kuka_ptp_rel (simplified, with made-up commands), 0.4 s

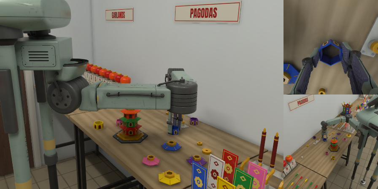R joints 17 91 -91 104 -89 89 -48, 632 288 28, 0 0 -100, 70 71 0, 45. Torso joints 618. Base. Camera 402 -844 507, 7 96 -27, 100 -7 1

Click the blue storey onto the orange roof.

PTP_REL {A1 0.78, A2 3.73, A3 5.51, A4 2.26, A5 5.23, A6 3.95, A7 3.11}
GRIP(36.2)
